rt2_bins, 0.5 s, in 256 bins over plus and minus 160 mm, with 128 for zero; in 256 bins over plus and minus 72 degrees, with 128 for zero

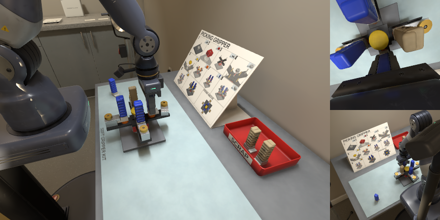R 384 -10 116, 0 0 -100, -2 100 0, 26. Base. Camera 293 -478 466, 23 76 -61, 95 -31 -3

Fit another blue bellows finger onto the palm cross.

0 128 128 128 128 128 128 168 128 128 128
